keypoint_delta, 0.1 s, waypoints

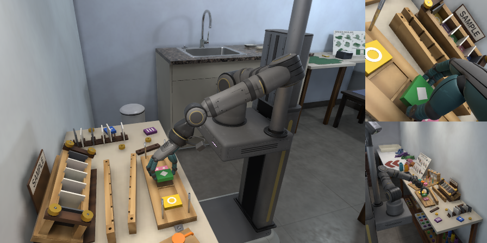R -56 488 609, 0 100 2, -94 0 -33, 47, tips 14 8 105, 20 68 105, 5 68 105. Base. Camera 540, 0 44 90, 100 -1 0

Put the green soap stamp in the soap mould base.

R500506501487501495515500505t501517498i499492499m500491498 B499500500
